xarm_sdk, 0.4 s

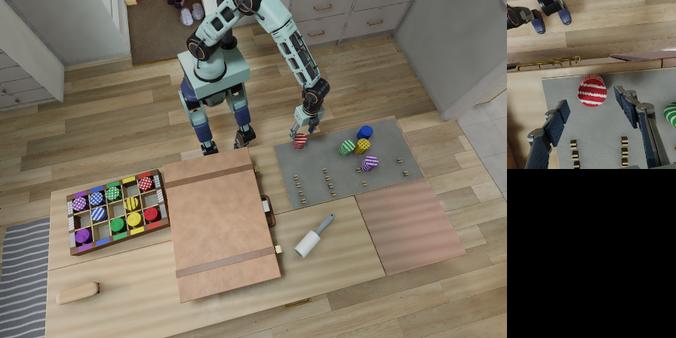R 464 239 114, 0 -1 -100, 3 100 -1, 78. Base. Camera 888 -196 1116, -34 16 -93, 44 90 -1
arm.set_servo_cartesian([463.9, 239.4, 114.2, -179.4, -0.2, 178.0])
arm.set_gripper_position(478)
base.move(0.0, 0.0, 0.0)

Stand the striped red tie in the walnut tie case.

arm.set_servo_cartesian([463.8, 240.9, 111.0, -180.0, 0.0, 177.8])
base.move(0.0, 0.1, 0.0)
